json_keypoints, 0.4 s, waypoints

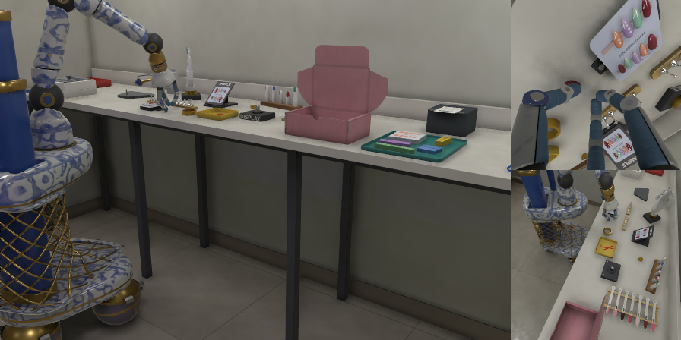R 373 -315 829, 37 -4 -93, 92 -11 37, 18, tips 0 -33 145, 8 4 147, -7 5 147. Base. Camera -1387 -1100 1153, 92 23 -30, 24 -97 -1
{"arm": {"points": [328.6, -311.0, 940.5, 355.5, -313.3, 822.1, 390.4, -317.5, 836.1], "thumb": [0.0, -33.3, 145.4], "index": [7.6, 4.3, 146.9], "middle": [-7.4, 4.5, 146.8]}, "base": [0.0, 0.0, 0.000]}

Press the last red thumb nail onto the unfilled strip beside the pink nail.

{"arm": {"points": [309.3, -297.4, 939.2, 334.8, -304.9, 820.6, 369.2, -316.1, 835.1], "thumb": [0.0, -36.9, 146.1], "index": [6.5, 4.4, 146.7], "middle": [-7.5, 4.7, 146.5]}, "base": [-0.1, 0.0, 0.000]}
